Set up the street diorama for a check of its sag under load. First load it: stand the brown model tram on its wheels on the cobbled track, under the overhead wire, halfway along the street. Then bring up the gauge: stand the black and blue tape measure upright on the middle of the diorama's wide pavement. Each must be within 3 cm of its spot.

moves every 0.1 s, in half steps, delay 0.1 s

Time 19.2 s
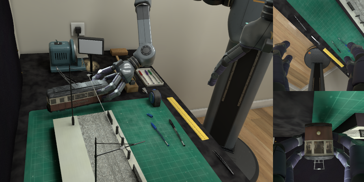C531 R473630466428554457551499414056t522463675i522539676m478539676r478462675e519532581 L581568381500600500410500544151t522588676i522412676m478412676r478588676e684517400

hold
hold
hold
R512484509498490500500
R527468516496478499500
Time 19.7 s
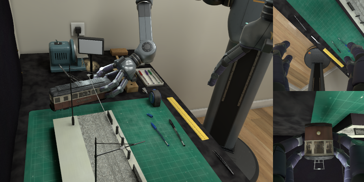C531 R475628466430553452555498417056t522463675i522539676m478539676r478462675e521531585 L580569380500600500410500544151t522588676i522412676m478412676r478588676e684517400

R537462520494470499500e548476565
R541464517494466499500e555482569
R540468513494466501500e553484560
R536472506494468501500e545490546
R531474498494468499500e544502544
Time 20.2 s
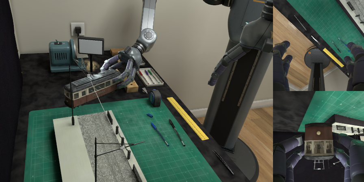C531 R486619469448551432577494437056t522463675i522539676m478539676r478462675e534525601 L581568381500600500410500544151t522588676i522412676m478412676r478588676e684517400

R528474494494468501500e546524544
R524480495495472503500e539532537
R519486496497478503500e537540530 Le498500500
R515488497500482502500e545562530
R516488493500482502500e555580532
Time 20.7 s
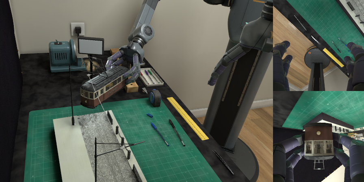C531 R492614468464549420590495456056t522463675i522539676m478539676r478462675e545534610 L580568381500600500410500544151t522588676i522412676m478412676r478588676e684517400

R523484488499476506500e556586526
R528480483500472508500e544578513
R523480478502472509500e520556500
R513484468505472507500e489532485
R500484453509472508500e450506465
